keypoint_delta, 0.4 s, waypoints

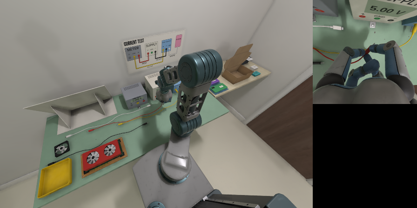R 54 646 540, 2 97 23, 97 4 -23, 1, tips 0 -11 158, 30 0 156, 0 8 156, 23 0 98. Base. Head -28 51. Camera 736, 0 78 62, 100 0 0

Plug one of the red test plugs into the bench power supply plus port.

R502502489492495514484494525t500513493i500500500m500485491r500500501 B500500500 E501500
